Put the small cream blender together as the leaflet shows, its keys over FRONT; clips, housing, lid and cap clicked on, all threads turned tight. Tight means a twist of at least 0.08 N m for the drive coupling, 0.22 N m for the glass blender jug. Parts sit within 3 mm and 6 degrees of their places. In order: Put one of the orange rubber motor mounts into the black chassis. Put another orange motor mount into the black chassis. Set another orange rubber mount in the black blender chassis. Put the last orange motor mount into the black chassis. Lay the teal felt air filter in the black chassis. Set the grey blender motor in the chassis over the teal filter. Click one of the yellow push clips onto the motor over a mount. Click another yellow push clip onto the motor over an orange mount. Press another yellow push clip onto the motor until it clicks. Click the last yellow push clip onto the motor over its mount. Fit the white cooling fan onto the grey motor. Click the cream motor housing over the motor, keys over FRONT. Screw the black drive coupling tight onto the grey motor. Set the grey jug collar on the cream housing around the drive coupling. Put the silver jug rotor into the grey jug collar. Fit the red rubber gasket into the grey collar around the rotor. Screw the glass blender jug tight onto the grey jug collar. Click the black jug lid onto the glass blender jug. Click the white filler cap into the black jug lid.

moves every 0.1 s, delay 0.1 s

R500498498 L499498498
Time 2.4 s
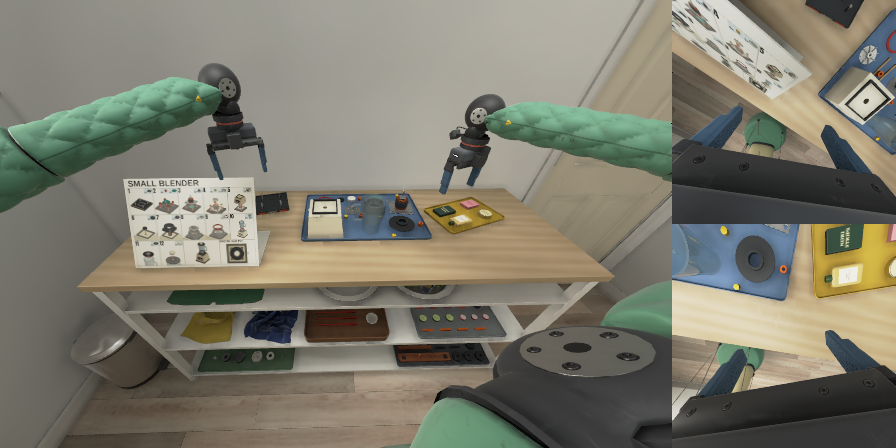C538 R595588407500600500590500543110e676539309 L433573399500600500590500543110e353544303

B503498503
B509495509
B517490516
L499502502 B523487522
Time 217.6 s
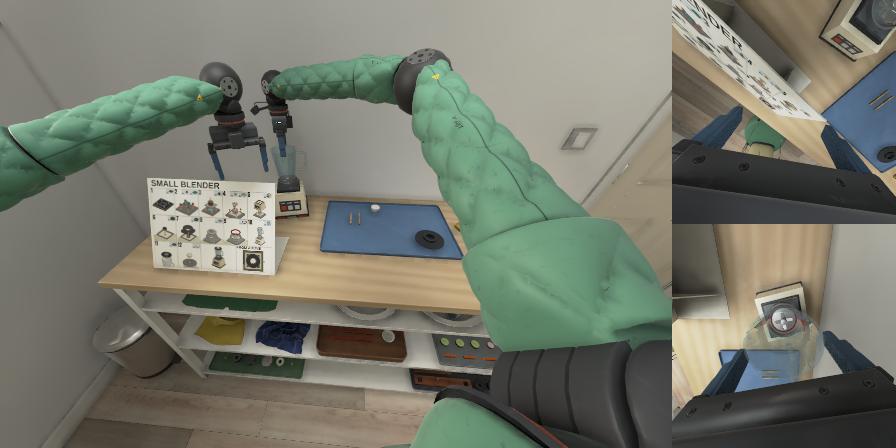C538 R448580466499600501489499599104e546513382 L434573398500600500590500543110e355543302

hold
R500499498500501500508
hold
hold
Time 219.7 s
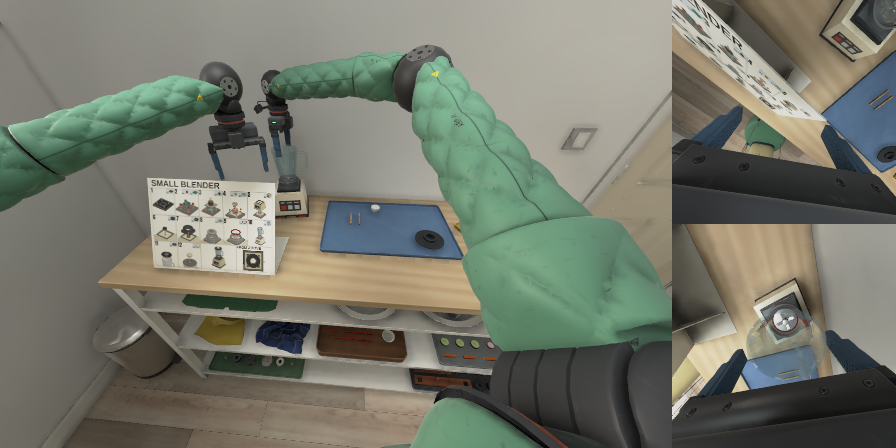C538 R448580466500600500513500599110e545512381 L434572398500600500590500543110e355543302

hold
R500486498
R503473497500498500500
R512463493500487500500
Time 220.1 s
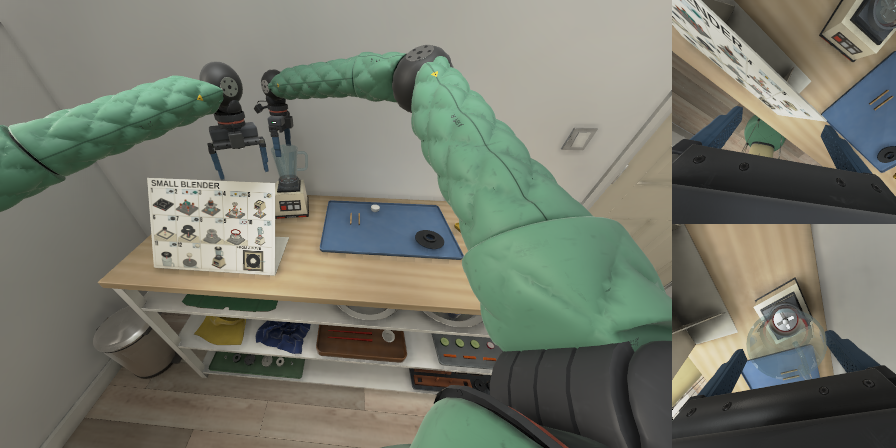C538 R448579466500600500513500599110e545511381 L434573398500600500590500543110e355543302

R523465488500475500460
R533480486500466500460
R538497484500461500460
R538510484500460500473
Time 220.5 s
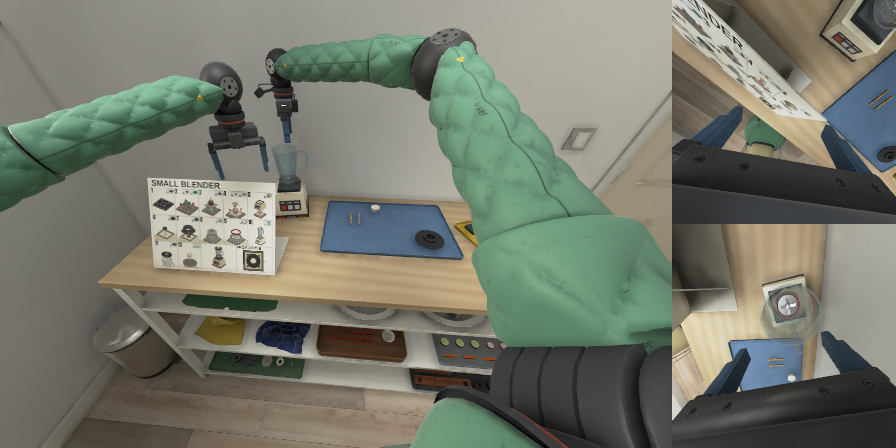C538 R457566463500600500481500598089e557506380 L434572398500600500590500543110e356543303

R538512484500459499500
R537513484500459499500e532515501
R537513483500459500500e532515500
R537512482500459500500e532516499
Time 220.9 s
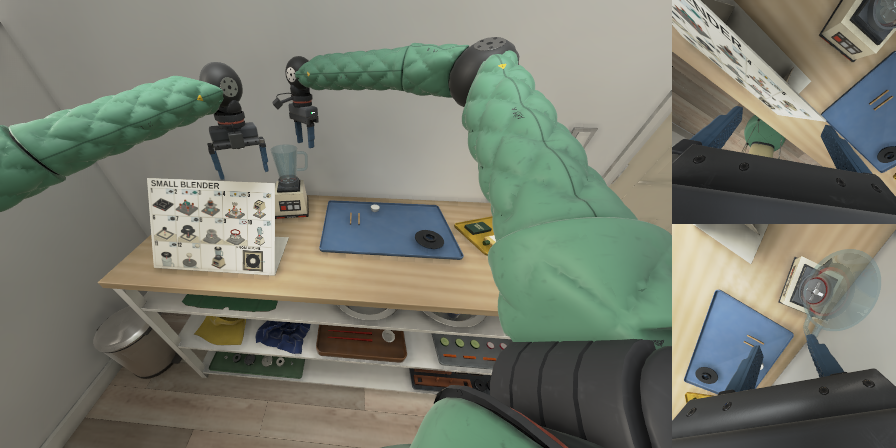C538 R473572456500600500429500570062e576510379 L434573398500600500590500543110e355543302

R539512482500458500500e533518498
R538512483499459500500
R538514484499459499500
R538514484500458499500
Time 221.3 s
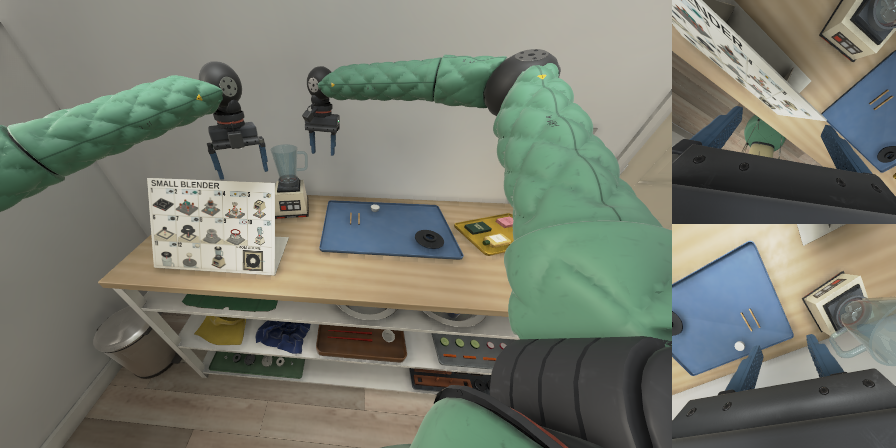C538 R489578450499600500401499517062e594515376 L434572398500600500590500543110e355543303

R538513483500458500500e531518493
R538513483500459500500e530517492
R538513483500459500500e529517491
R538513483500458500500e528518490
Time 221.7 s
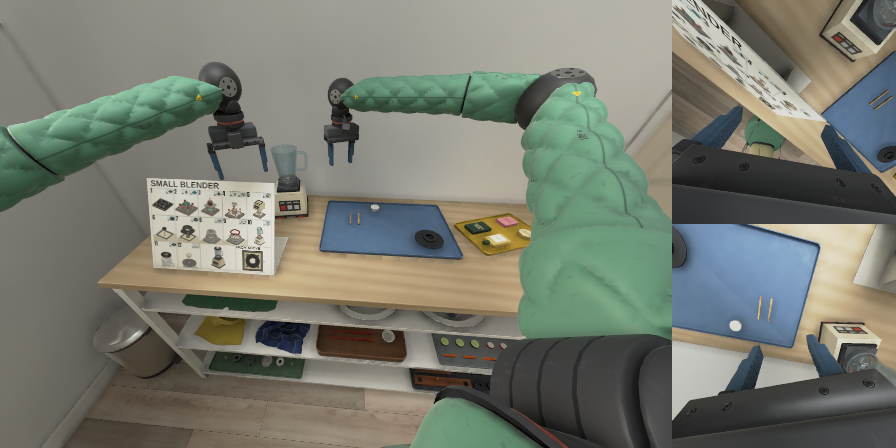C538 R506584444500600501410500457062e611521371 L434573398500600500590500543110e354543302

R538513483500459500500e527518489
R538513483499458499500
R538513483500459499500
R537513484500459500500
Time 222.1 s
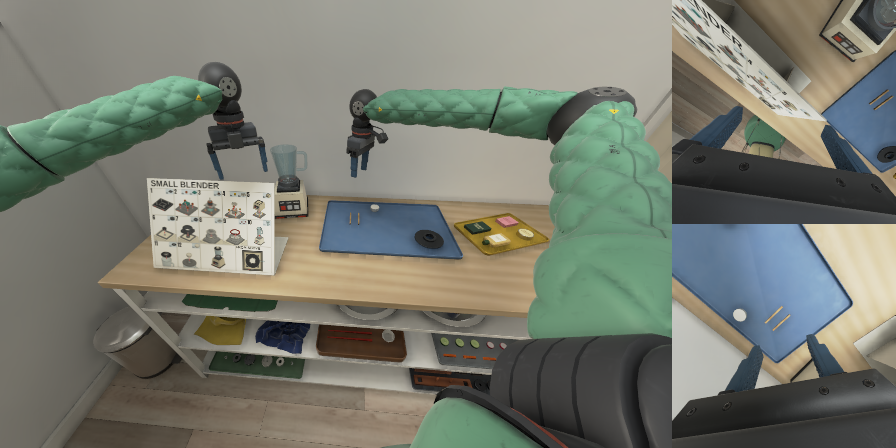C538 R522590437500600500451500413062e627528364 L433572398500600500590500543110e354543302

R538512484500459500500e526517484
R537512483500459500500e523514484
R538513483500458500500e524514482
R537513484500459500500
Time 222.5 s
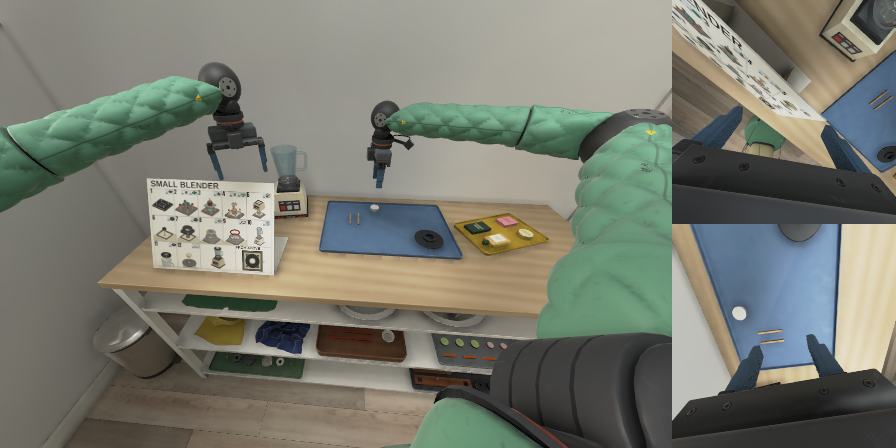C538 R538597431500600500510501400062e641536355 L433572398500600500590500543110e354544302

R539513483500458499500
R538513483500459499500
R538513483499458500500
R538513483499458500500
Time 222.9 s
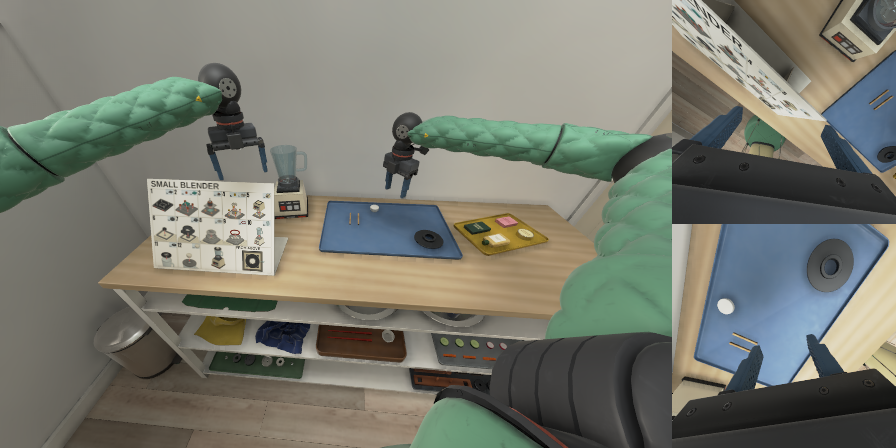C538 R555603425500600501565501424062e654544344 L433573398500600500590500543110e354544303

R538513484500459499500
R538514483500458499500
R537513484500459500500
R538518484500458500500
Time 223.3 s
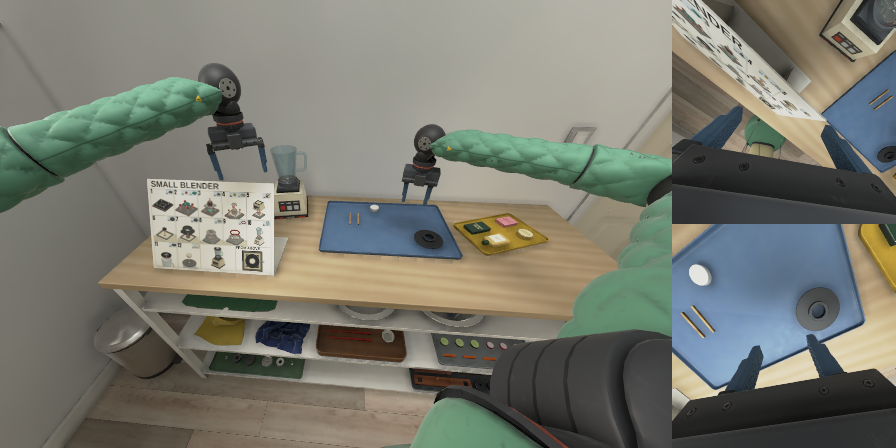C538 R571610419500600500597500475062e664551332 L433573398500600500590500543110e353544303

R537526484500459500500
R530538486500467500500
R522548490500476500500
R511544494500487500500
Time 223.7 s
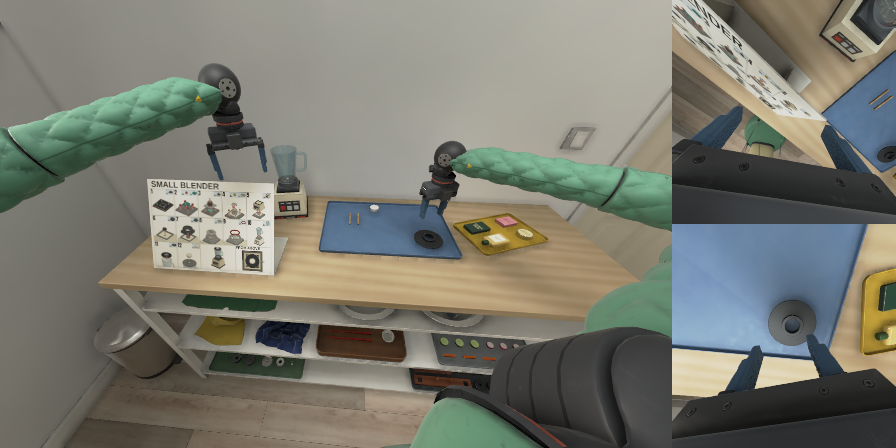C538 R586622413499600500595500530062e672557319 L433573399500600500590500543110e353544303

R503532497
R499516498
hold
hold
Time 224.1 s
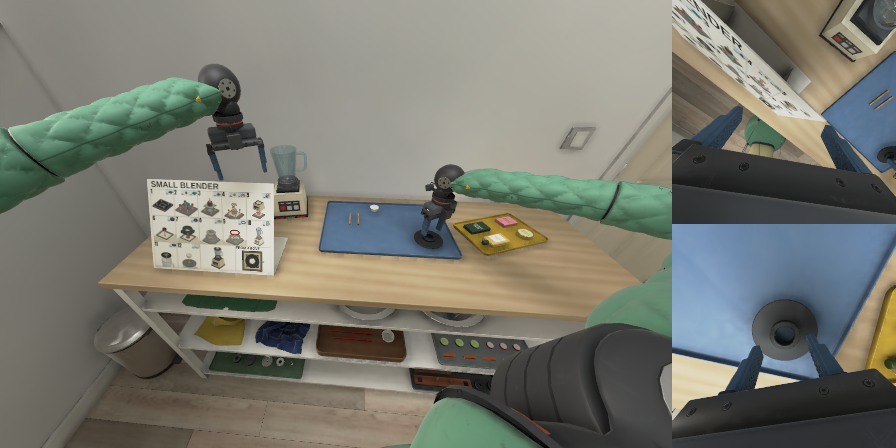C538 R589637411500600500591501541062e672558318 L433573399500600500590500543110e353544303

hold
R500498499
hold
R499498500
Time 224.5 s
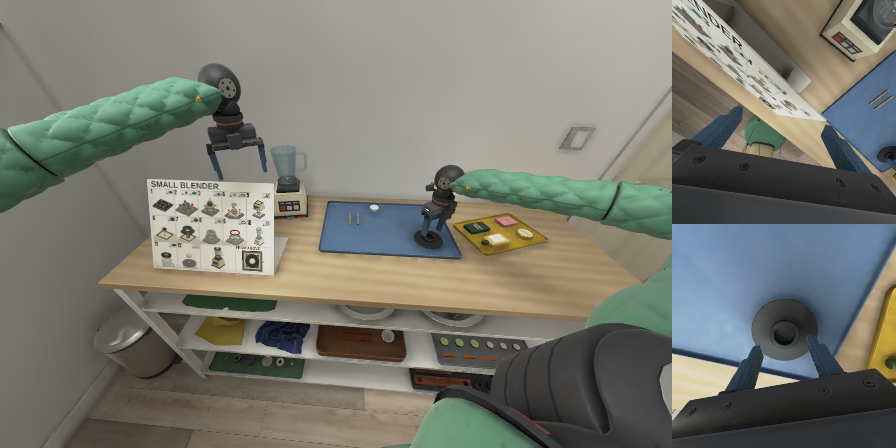C538 R589637412499600500591501541062e672559318 L433573399500600500590500543110e353544303

hold
hold
hold
R500507500
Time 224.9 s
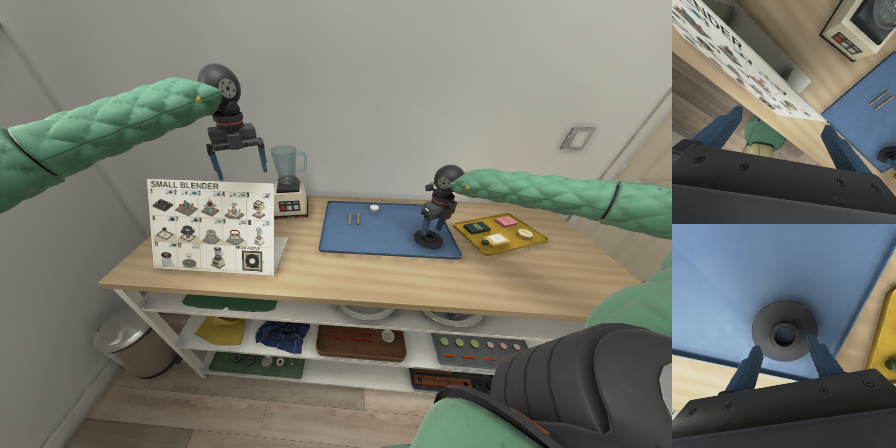C538 R589637412499600500591501541062e672558318 L433573399500600500590500543110e353544303

R500517501
R500520500500499499500
R500516499
R500507499
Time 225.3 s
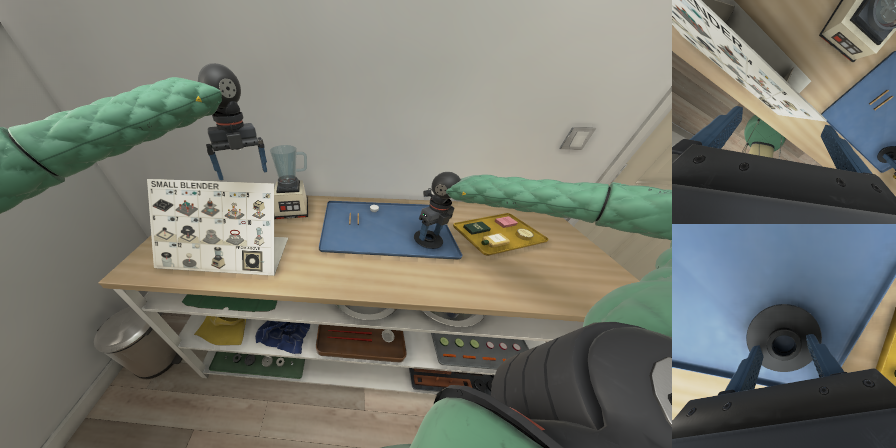C538 R589644412500600500591500542062e671558320 L433573399500600500590500543110e353544303

R500501498
hold
R499498498500500500477
hold
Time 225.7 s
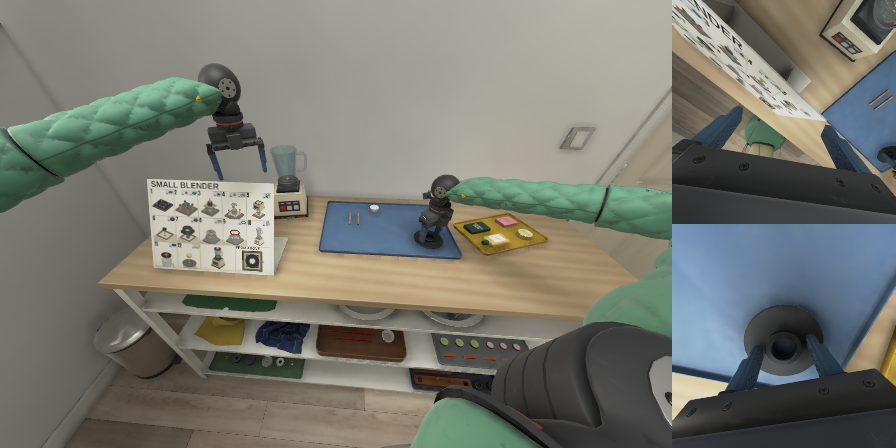C538 R589645412500600500591500542062e671559320 L433573399500600500590500543110e353544303

hold
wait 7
R500498498
hold
hold
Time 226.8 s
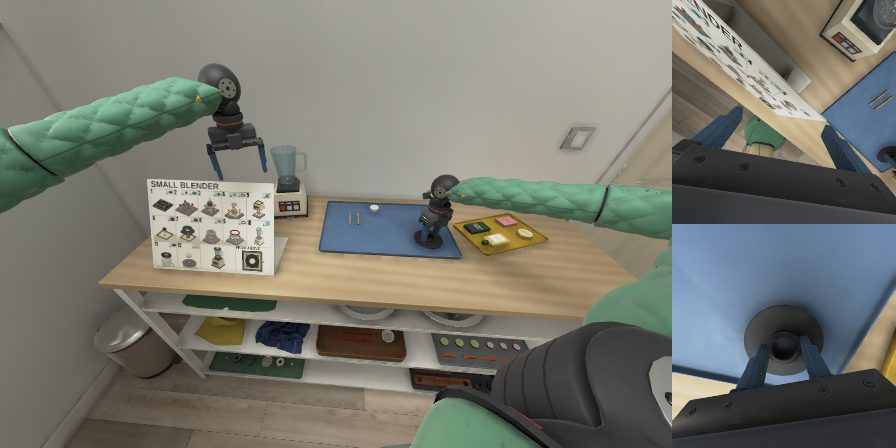C538 R589645412500600500591500542044e671559320 L433573399500600500590500543110e353544303

hold
R499485498
R499470499
R496452500
R491441501
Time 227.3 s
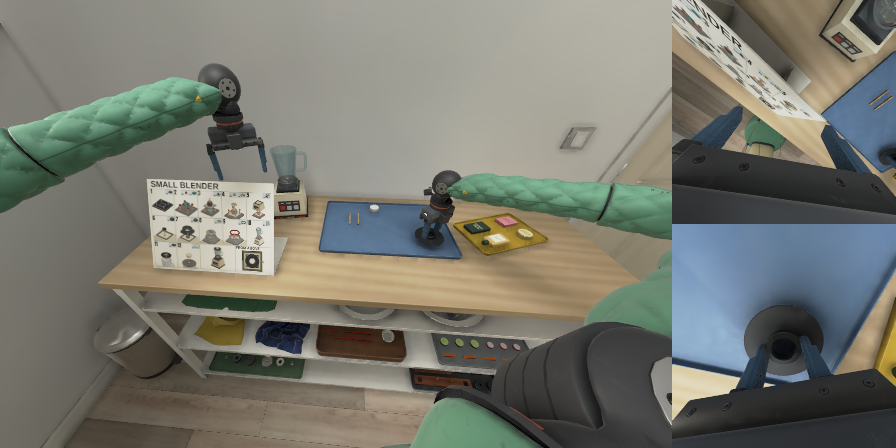C538 R589640412500600500591500542044e672558319 L433573399500600500590500543110e353544303

R483436505
R476439508500499500500
R467444512
R459450516500499500500e473482540
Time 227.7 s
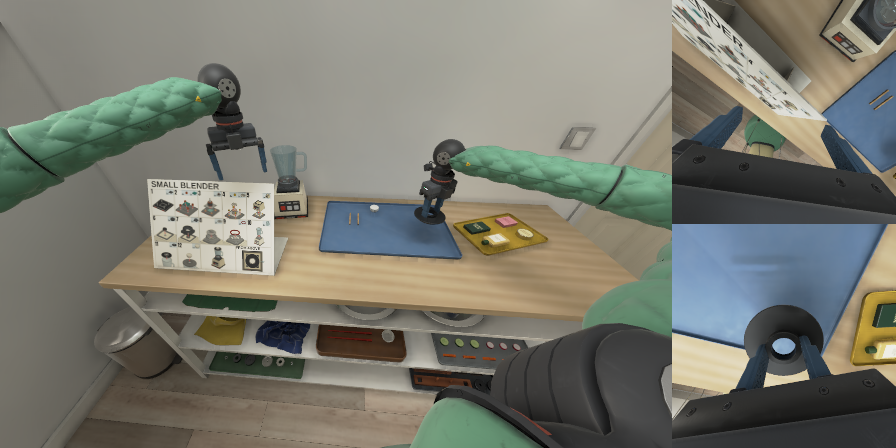C538 R582615415500600500591500542044e670556323 L433573399500600500590500543110e353544303

R451458518500498500500e467478547
R446463520e462476549
R442473520500498500500e457477550
R441477521501498500500
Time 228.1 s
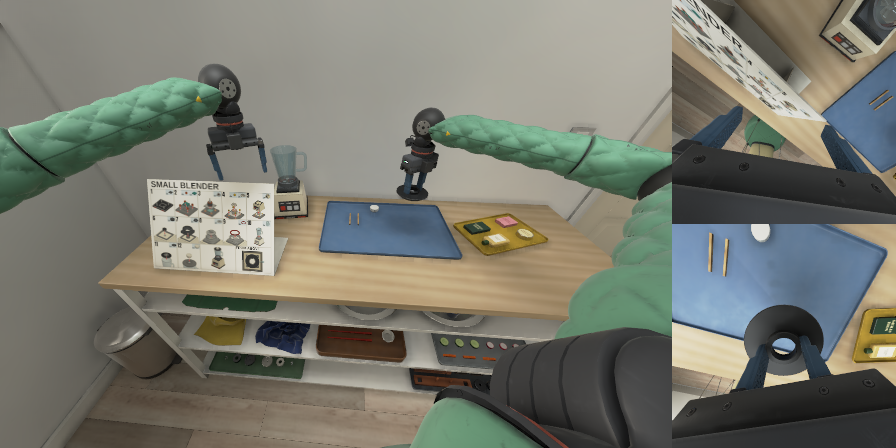C538 R563597422500600500590500544044e658548339 L433573399500600500590500543110e353544303

R439479522501497500500
R440480522
R441481521500498500500
R441480521500498500500e443483540
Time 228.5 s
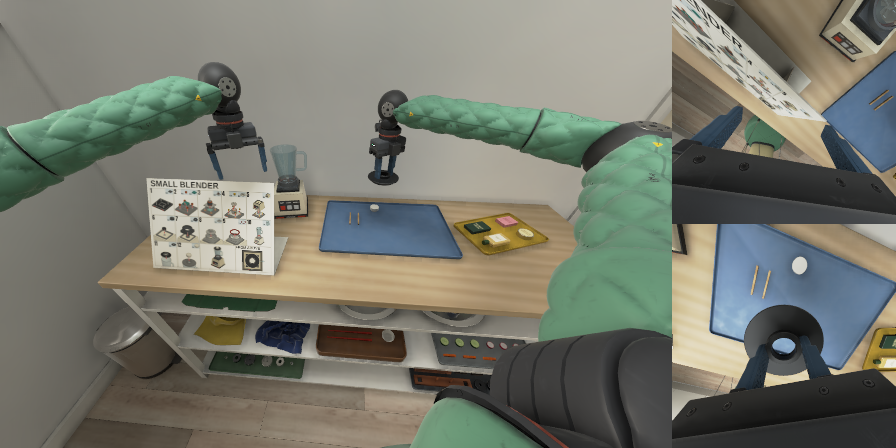C538 R538588432500600500588500547044e640539357 L433572398500600500590500543110e354544302

R440480522501498500500e441483537
R440480521501498501500e439484534
R440480521501498501500
R440479522501498500500
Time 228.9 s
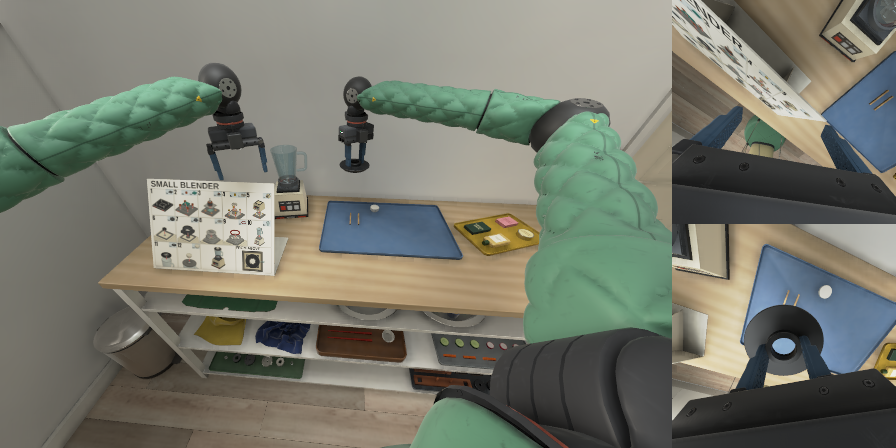C538 R513581442500600499587500550044e618532370 L433573398500600500590500543110e354544302

R440480522501497500500
R441481522
R440480522500498500500e427492519
R440480522500498500500e421492517
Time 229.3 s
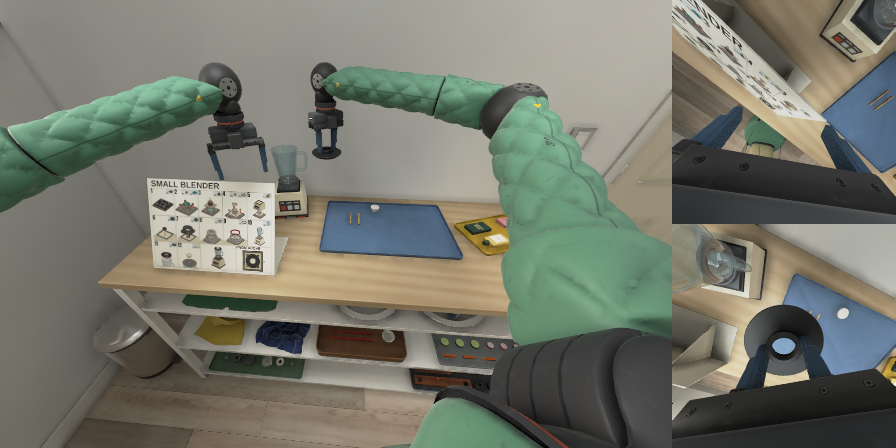C538 R488574451500600500585500553044e593527380 L434573398500600500590500543110e354543302

R441480521501498500500e421496513
R441482521501498500500e417499509
R444487520501498500500
R450496518501498500500
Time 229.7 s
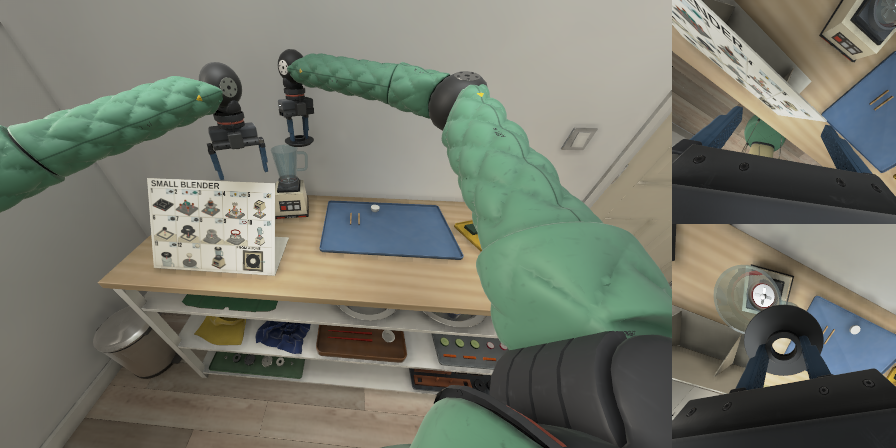C538 R462566461500600499583500555044e564522384 L434573398500600500590500543110e355543302

R470511511
R490521503
R503516500501500501500
hold
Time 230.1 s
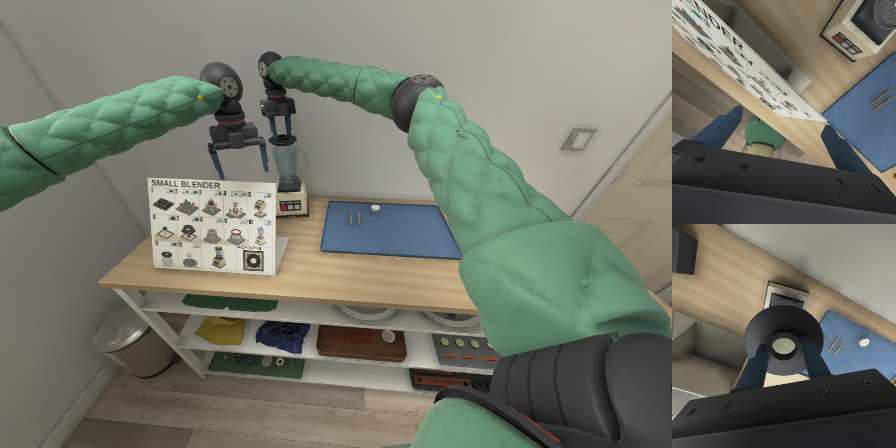C538 R449570467501600500583500557044e548524385 L435573398500600500590500543110e356543302

hold
hold
R498499498
hold
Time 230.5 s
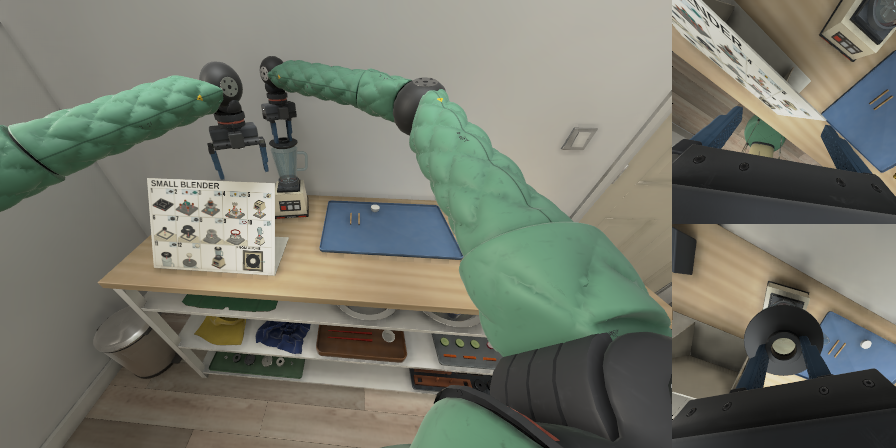C538 R449571467500600500582500557044e548525385 L434572398500600500590500543110e355543302

hold
R501499498
hold
hold
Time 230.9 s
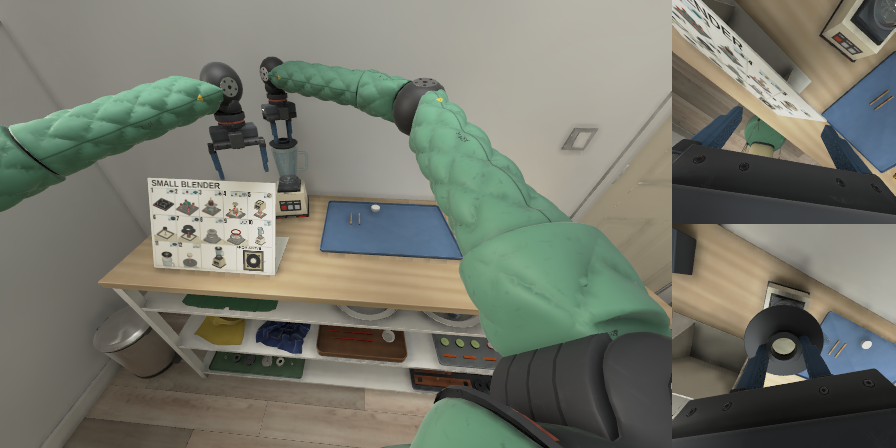C538 R449572467500600500582500557044e548525385 L434573398500600500590500543110e356543302

R499498498
hold
R499501498
R499507498
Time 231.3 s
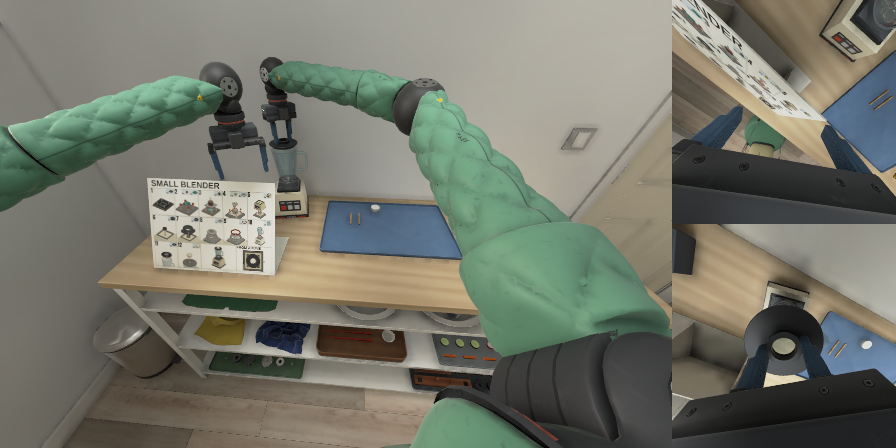C538 R449572467500600500582500557044e548526385 L434573398500600500590500543110e355543302

R500511498
R500512498
R500512498
R499511497
